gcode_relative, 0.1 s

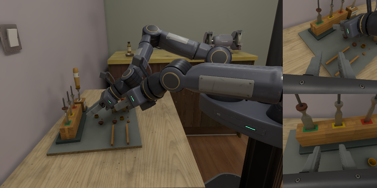R 643 -356 94, 73 -35 -58, -43 -90 0, 37. L 594 -139 191, 32 -77 -55, -92 -38 0, 31. Base. Camera 833 378 436, -48 -80 -35, -85 52 -3

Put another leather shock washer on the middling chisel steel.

T1 G91 G1 X-12.9 Y-3.5 Z-10.4 A-0.2 B-0.4 C-1.8 S36.6
